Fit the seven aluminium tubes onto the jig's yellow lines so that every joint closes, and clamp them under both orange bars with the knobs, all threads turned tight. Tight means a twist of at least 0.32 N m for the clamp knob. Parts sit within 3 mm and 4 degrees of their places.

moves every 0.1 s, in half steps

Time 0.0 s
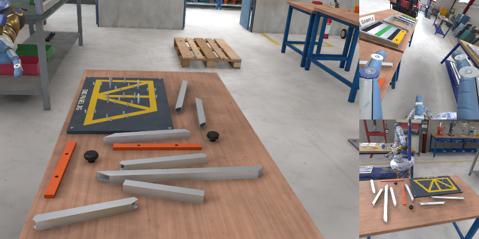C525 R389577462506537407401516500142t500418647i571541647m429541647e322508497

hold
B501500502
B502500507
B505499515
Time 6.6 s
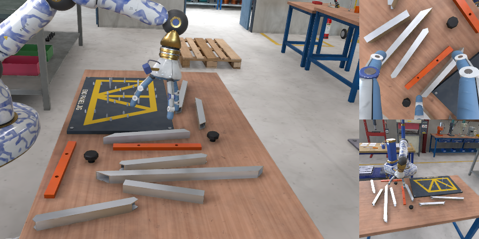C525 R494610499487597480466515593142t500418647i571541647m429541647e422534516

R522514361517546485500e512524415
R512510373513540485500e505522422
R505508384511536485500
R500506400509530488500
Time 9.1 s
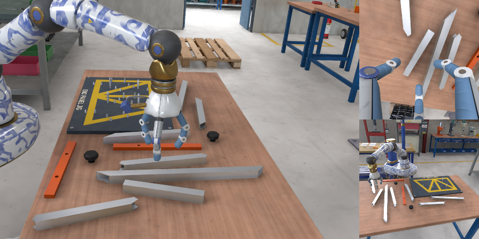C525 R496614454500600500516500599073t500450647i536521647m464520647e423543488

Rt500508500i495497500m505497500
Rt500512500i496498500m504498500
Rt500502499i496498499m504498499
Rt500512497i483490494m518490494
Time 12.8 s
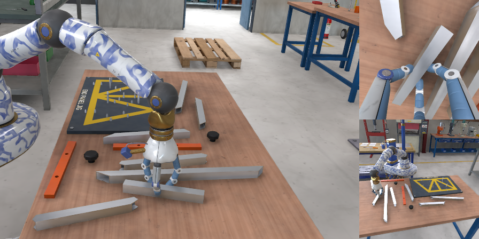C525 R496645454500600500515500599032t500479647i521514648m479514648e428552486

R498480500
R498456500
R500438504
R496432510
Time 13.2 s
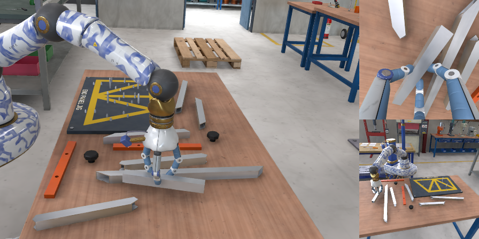C525 R496635454500600500516500599032t500479647i521514648m479514648e426548487

R489436530500498502500
R482450555
R477472579500496500500
R472490595
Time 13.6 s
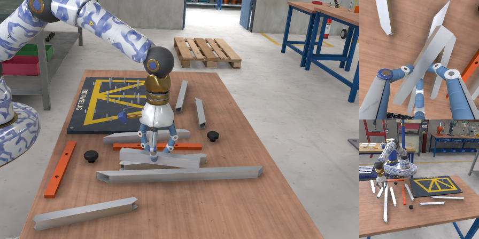C525 R492626468500600499513501599032t500479647i521514648m479514648e421537494

R468496599500496500500
R468498599500494502500
R468498599
R468498601502496500500
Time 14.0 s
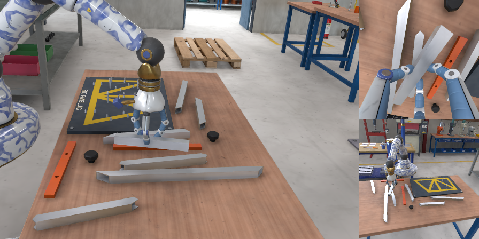C525 R485626491500600499510501599032t500479647i521514648m479514648e415528505

R468498601502494500500
R468498599
R470498597500496502500
R468498599500494502500
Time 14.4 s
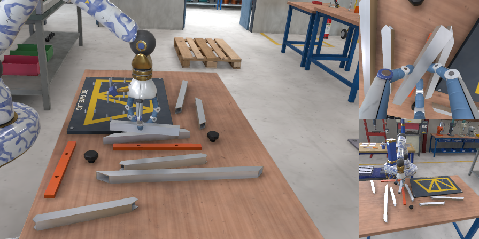C525 R478626513500600499506501600032t500479647i521514648m479514648e409522514

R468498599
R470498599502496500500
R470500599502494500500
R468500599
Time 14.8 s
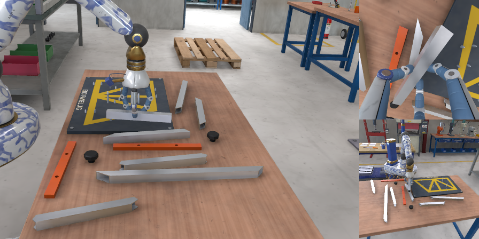C525 R472626535500600499503501600032t500479647i521514648m479514648e405520522

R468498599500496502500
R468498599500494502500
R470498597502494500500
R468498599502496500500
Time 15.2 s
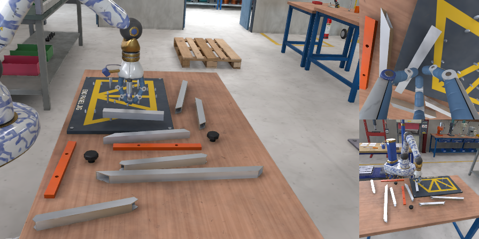C525 R466626555500600499499501600012t500489642i514508645m488508644e403519530

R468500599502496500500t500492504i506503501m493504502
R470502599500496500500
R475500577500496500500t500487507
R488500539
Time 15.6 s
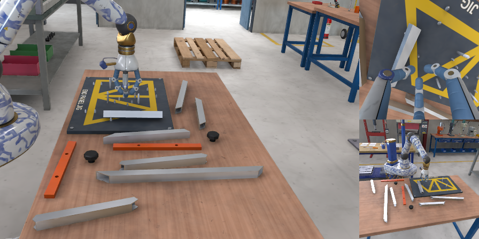C525 R460626577500600499496501600025t500482646i519510646m482511646e402521538

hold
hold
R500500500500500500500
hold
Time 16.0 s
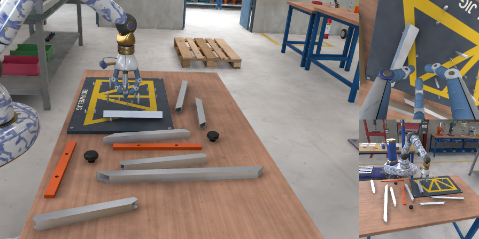C525 R460626577500600499496501600027t500481647i519511646m481511646e402521538

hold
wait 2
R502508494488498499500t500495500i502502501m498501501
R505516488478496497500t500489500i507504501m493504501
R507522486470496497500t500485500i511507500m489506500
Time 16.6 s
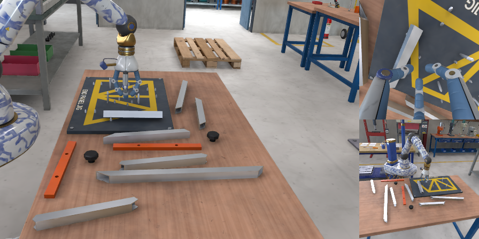C525 R460628576501600493495507600030t500478647i520512646m480512647e403522541

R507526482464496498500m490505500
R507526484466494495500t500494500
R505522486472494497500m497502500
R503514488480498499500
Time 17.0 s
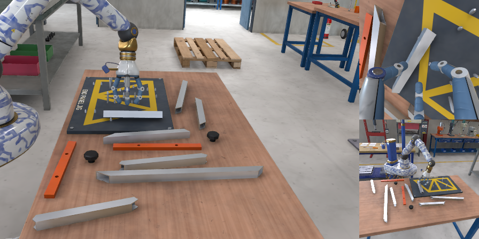C525 R462633571503594467491533594055t500465647i530518646m469517647e406528551

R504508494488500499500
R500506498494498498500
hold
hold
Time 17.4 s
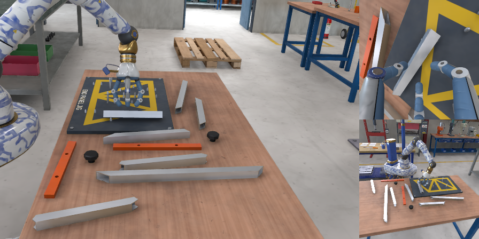C525 R462635570504592462491539592056t500464647i531518646m469518647e406530553

hold
hold
R502510492
R501520486498500500500
R501524484
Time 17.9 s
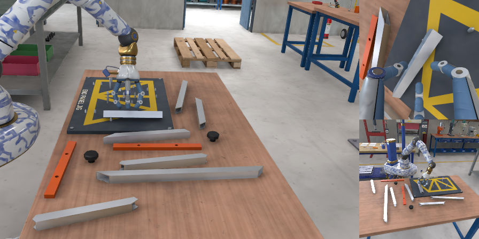C525 R462636569504592462491539592056t500464647i531518646m469518647e407531553

R501522486
R501518488
R502514492
R500506496
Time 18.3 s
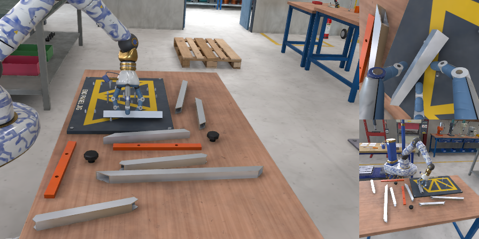C525 R463641566504592461491539591056t500464647i531518646m469518647e409532554

hold
hold
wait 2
R500500498
R502500496
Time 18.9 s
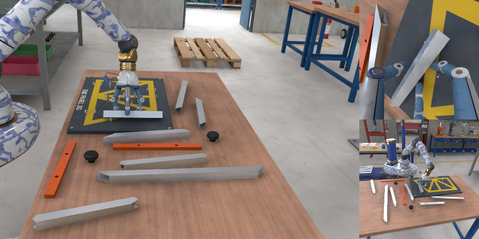C525 R463641565504592461491539591056t500464647i531518646m469518647e409532553

R502498496
R500498498
hold
hold
Rt500510500i491495501m508495500
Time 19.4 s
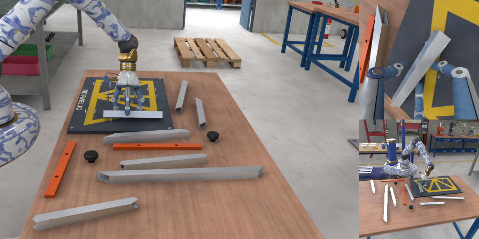C525 R463641565504592461491539591056t500464647i531518646m469518647e409532553

Rt500516500i489493501m512493500
Rt500514500i491494500
Rt500508500i488492498
Rt500512498i485490496m506496499
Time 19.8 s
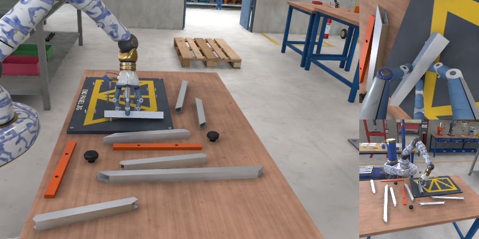C525 R463641565504592461491539591036t500476648i523514648m477514648e408532553

Rt500516495i484488494m509494497
Rt500520493i483486491m511492495
Rt500523489i484485491m513490493
Rt500525486i486484491m514488492
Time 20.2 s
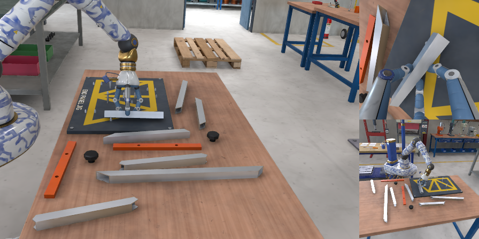C525 R463641565504592461491539591033t500478648i521514648m479514647e408532553

Rt500527484i487483491m514487491
hold
hold
R500482500t500503499i497495498m501495500
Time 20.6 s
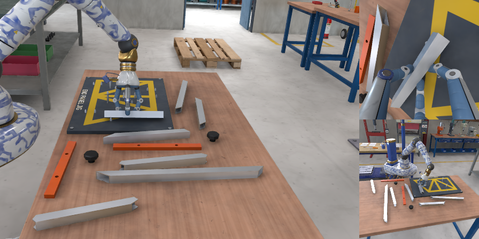C525 R463641565504592461491539591033t500479647i522515648m480516646e409532553

R500464498498498500500t500504499i496492497m501492500
R502466492490494496500t500507499i494489495m501487500
R505476488480490493500t500511497i492487494m504485498
R507488484472486489500t500517494i491487493m506485495
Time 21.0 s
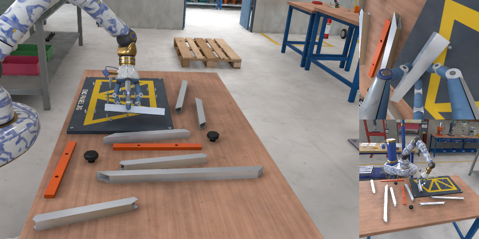C525 R464634563510587452487549586034t500474649i521512646m478510649e406530554

R507498480468484489500t500523490i490487494m509487493
R505502478466484491500
R507502478464484490500
R507502480466486491500
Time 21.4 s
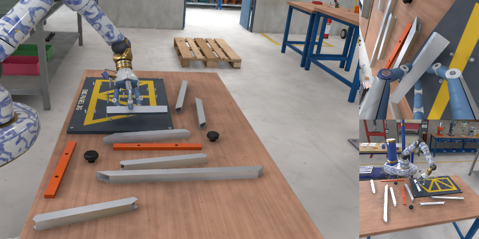C525 R466634557522571433482571568032t500475649i520512646m478510647e404534562

R507504482468486493500
R505514484474490495500
R502522490482494497500
R502522496492496498500t500508497i499500501m503501499
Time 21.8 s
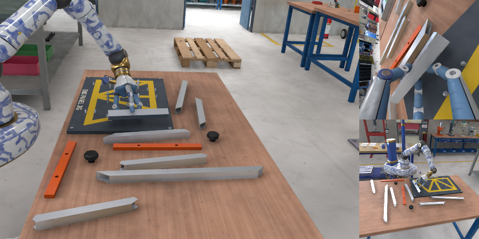C525 R467637554529558423480582554033t500475649i520512646m478511647e404541569

R500518498t500513494i499499502m504502498
R500512498t500517491i498498502m506501497
R500504500t500519490i496494501m507496497
Rt500519490i492489497m506488496
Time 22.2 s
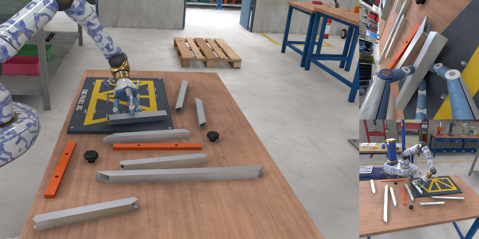C525 R467640554529558424479582554034t500482645i523517650m481520647e405543570

Rt500518492i489484493m505480495
hold
hold
Rt500501501m501490499
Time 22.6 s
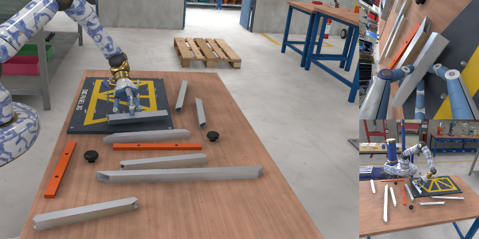C525 R467640554529558424479582554032t500479647i521515648m479516647e405542570

Rt500503500m502487498
Rt500507499m503484498
Rt500514495m504485497
Rt500521491m506488497
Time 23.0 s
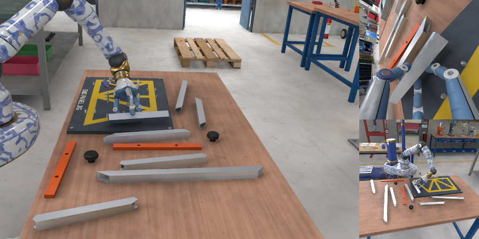C525 R467640554529558424479582554033t500473650i519510647m478509648e405542570

R500502500t500528486m509492496
R500506500
R500508500
R500508500t500508497m502498497
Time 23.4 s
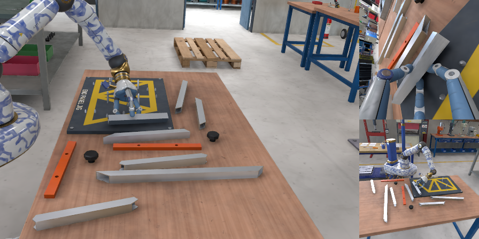C525 R467641554529558424479582554032t500478647i520514648m480514648e405543571

R500508500t500510497m501496496
R500508500t500513496m501494496
R500498500t500518493m502493496
R500496500t500523490m503492497
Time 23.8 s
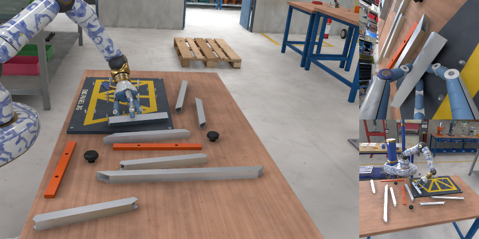C525 R467642554529558424480582554032t500476649i520512647m479513645e405544571

Rt500526488m505490499
hold
hold
Rt500505497m502495500
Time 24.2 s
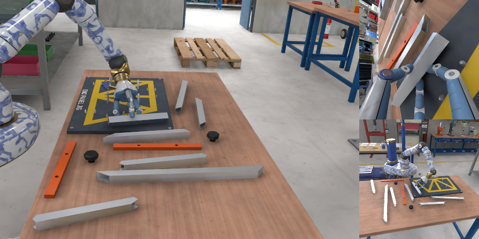C525 R467642554529558424479582554032t500478648i520514647m479514647e405544571

Rt500507496i492489495m503494499
R496500508t500504498i497494498m501497499
R491500522t500502500i500501500m500501500
R486498535t500502500i501502500m499502500
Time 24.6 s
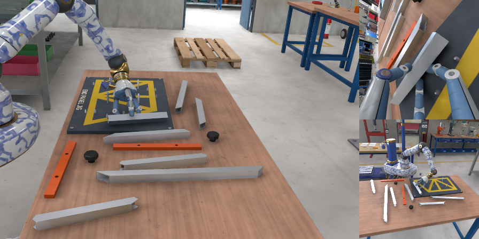C525 R466642557529558424480582554034t500475649i520514647m479514647e405544572

R482498543t500501500i502502500m498502500
R482498545t500500499i503502500m498502500
R482498543t500498499i504502500m496502499
R486490537t500493499i507502500m493503500
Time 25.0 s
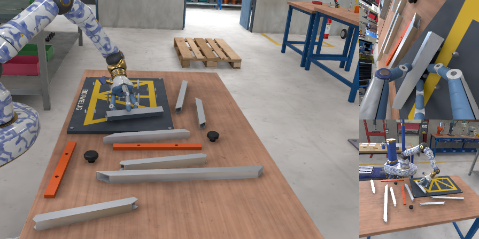C525 R462641567529558424480582554040t500473648i523516647m476516647e403546575

R489478530t500494498m492502499
R491466522t500498499i502499500m496500500
R493456516m501498500
R496456510t500502500i499498500m504498500
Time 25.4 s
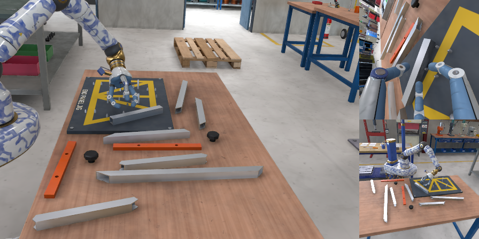C525 R460633572529558424480582554046t500470647i526516647m472516647e400544575

R498464506
R500476502m502499500
Rm501499500
R500498500
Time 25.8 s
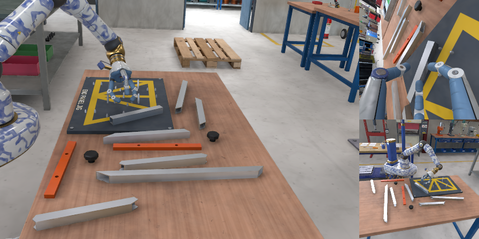C525 R460629572529558424480582554043t500471647i526515647m475515647e399541574

hold
hold
R500496500
R500480500t500494500i505503500m495503500
R502466500502500504500m494503500
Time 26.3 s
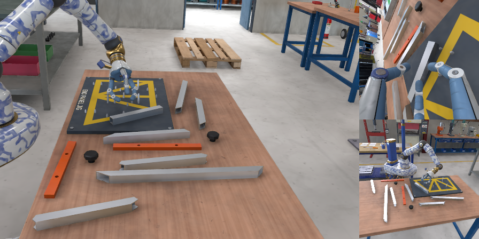C525 R460627572529558424480582554045t500469647i527515647m474515647e398540573

R510470498513500517500t500495500m495503500
R518480495525498531500
R524488491536496534500
R524494491540496534500
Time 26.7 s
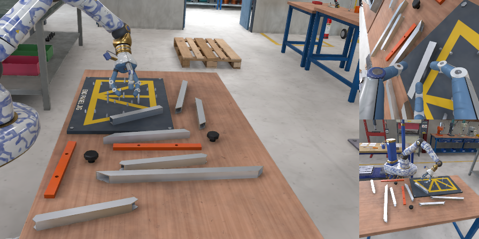C525 R463623571517574436465566566055t500464647i531518647m469518647e402534563

R524496491543494532500
R526496491545490528500
R524496491547488522500
R524498491549488516500
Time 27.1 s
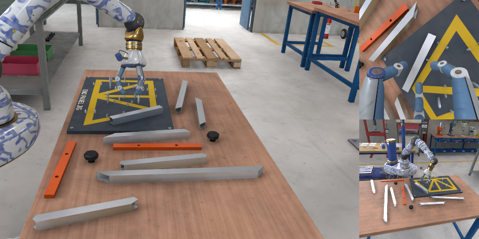C525 R467623570504592461450535579056t500464647i531518647m469518647e407528548

R522502491544488510500
R518508491538490504500
R514520493530492501500
R510528496522494499500
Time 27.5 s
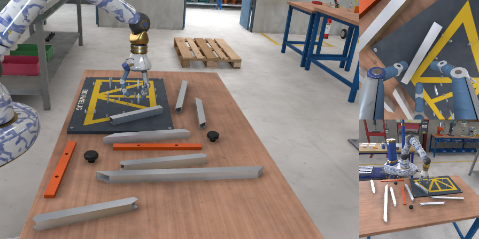C525 R471624569500600491442507581056t500464647i531518647m469518647e409525537

R506526498514498499500
R500518498
R498510500
hold
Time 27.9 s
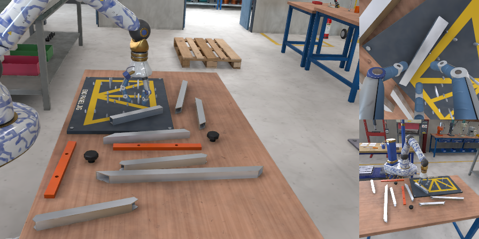C525 R472630569500600500440500580056t500464647i531518647m469518647e411526535

hold
hold
hold
R500520498
R500538496
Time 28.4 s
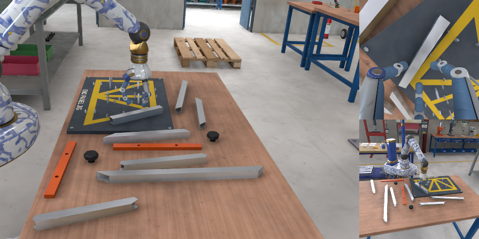C525 R472631569500600500440500580056t500464647i531518647m469518647e412526535

R500544496500498502500
R500540498
R500530500
R500522500
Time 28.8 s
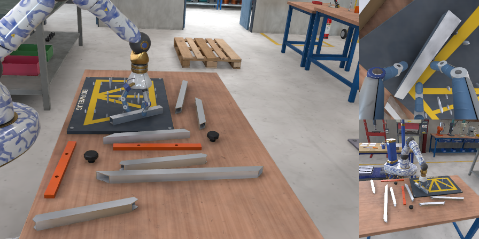C525 R472641569499600500439500580056t500464647i531518647m469518647e415530536

R500510500
hold
R500500500
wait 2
Rt500517500i489494500m511493500
hold
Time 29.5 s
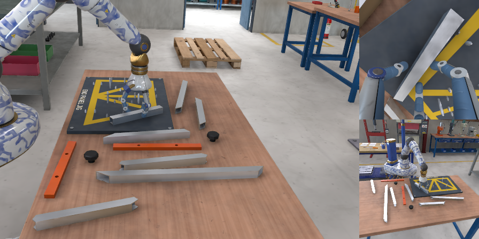C525 R472642569499600500439500580050t500468647i529516647m471517647e416530536

hold
Rt500509498i493496498m507496499
Rt500512497i490492497m510494498
Rt500516495i487489494m513491496
Rt500518493i485487492m515488494
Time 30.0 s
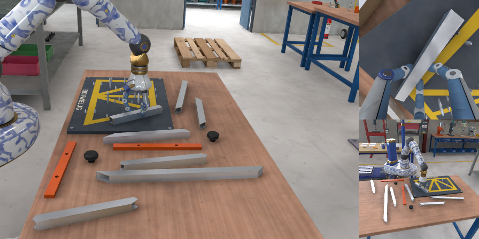C525 R472641569499600500439500580034t500478648i523515648m478515648e416530536

Rt500520491i483484491m517486492
Rt500522489i484483491m516484491
hold
hold
R500480500
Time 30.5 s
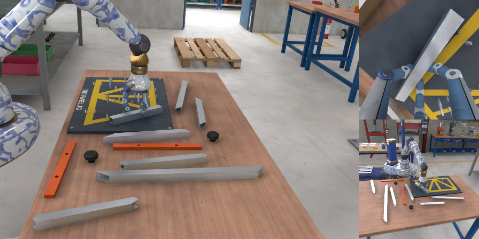C525 R472641569499600500439500580033t500479648i522514648m479514648e416530536

R500458500
R500440500
R498434506500502500500
R489450530500508500500
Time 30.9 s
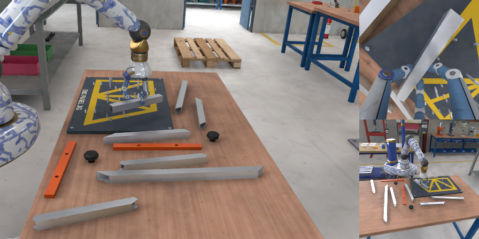C525 R472629570500600500441500581033t500478648i522514648m479514648e411526534

R477472559500518500500
R470488581500524500500
R466496592500528500500
R464500596500530500500
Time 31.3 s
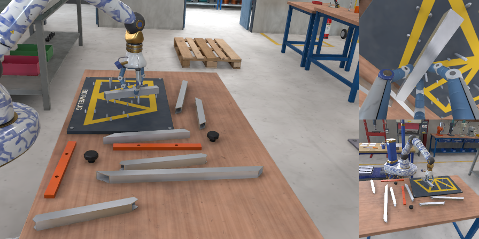C525 R465626588500600500457500590033t500478648i522514648m479514648e408526542

R464500596500528500500
R464500596500528500500
R464498594500528500500
R468500583502526500500
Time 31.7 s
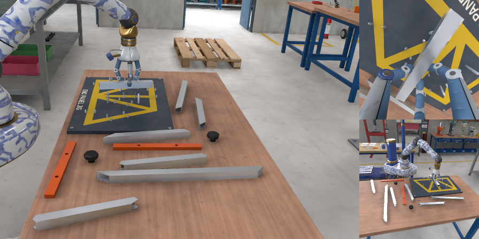C525 R458626609500600499478501597033t500478648i522514648m479514648e406531554

R473504571502522500500
R480516553502516500500
R487528533500510500500
R495524514
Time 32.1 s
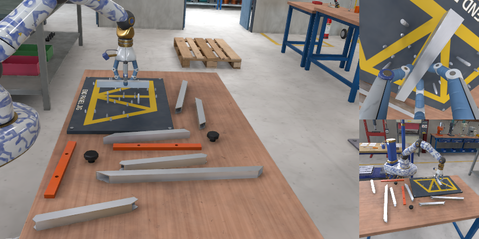C525 R454631620500600499489501599033t500478648i522514648m479514648e405536562

R498516504
R500508498
R500502498
hold
hold
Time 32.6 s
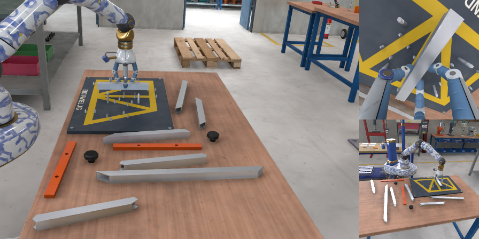C525 R454633620500600500488501599033t500478648i522514648m479514648e406537563

R500498500
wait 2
R500500500500502500500
R502504502498504498500
R502508502496502498500
R502508502
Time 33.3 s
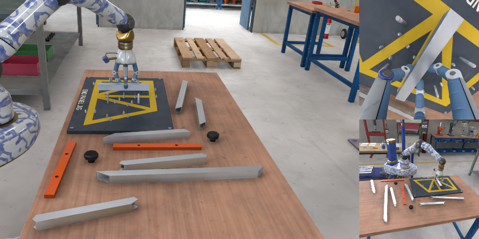C525 R454634620501600498490502599033t500478648i522514648m479514648e406538564

R502508500
R500510498500502500500
R500510498
R500510500
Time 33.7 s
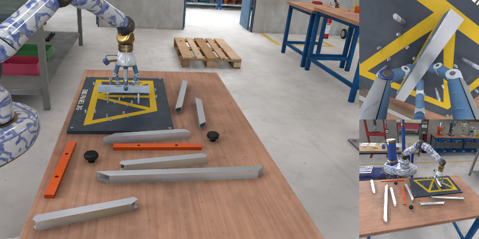C525 R455636620501600498491502600033t500478648i522514648m479514648e406539565

R500510500
R500508500
R500508500
R500510500
